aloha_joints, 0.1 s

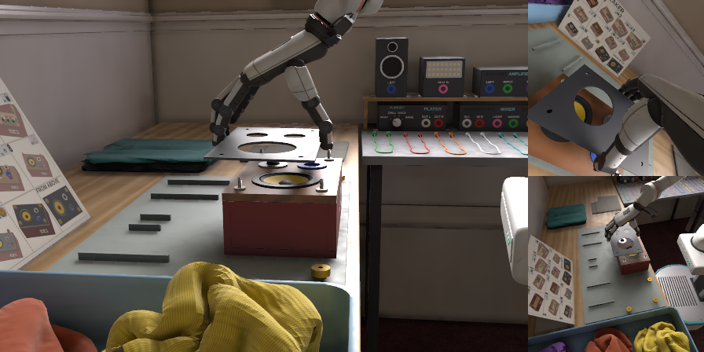R joints 11 -2 130 30 20 -56, 566 -45 153, 3 -6 -100, 99 15 2, 136, tips 21 -25 169, 30 161 170, 6 160 172, -17 160 168, -39 150 144. Torso joints 450. Base. Camera 257 999 347, 29 -93 -23, -96 -29 -2
[0.193, -0.028, 2.268, 0.516, 0.344, -0.979, 1.00, 0.021, -0.025, 0.169, 0.030, 0.161, 0.170, 0.006, 0.160, 0.172, -0.017, 0.160, 0.168, -0.039, 0.150, 0.144, 0.450, 0.000, 0.000, 0.000]

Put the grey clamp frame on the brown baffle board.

[0.154, -0.088, 2.355, 0.502, 0.315, -0.923, 1.00, 0.017, -0.008, 0.173, 0.030, 0.146, 0.175, 0.006, 0.151, 0.174, -0.017, 0.153, 0.170, -0.040, 0.152, 0.143, 0.450, 0.000, 0.000, 0.000]
